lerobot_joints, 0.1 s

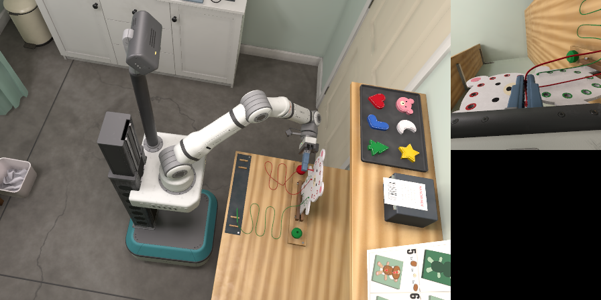R joints -26 46 87 -61 104 -131, 589 53 245, -8 -98 -18, 0 18 -98, 4. Torso joints 474. Base. Camera 239 -629 1615, 1 47 -89, 99 11 7
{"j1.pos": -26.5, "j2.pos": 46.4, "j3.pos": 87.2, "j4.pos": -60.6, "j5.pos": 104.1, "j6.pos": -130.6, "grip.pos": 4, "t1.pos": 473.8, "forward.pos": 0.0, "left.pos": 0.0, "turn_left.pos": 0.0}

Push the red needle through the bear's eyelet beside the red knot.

{"j1.pos": -25.9, "j2.pos": 47.7, "j3.pos": 84.5, "j4.pos": -61.5, "j5.pos": 104.4, "j6.pos": -132.1, "grip.pos": 0, "t1.pos": 473.8, "forward.pos": 0.1, "left.pos": 0.0, "turn_left.pos": 0.0}
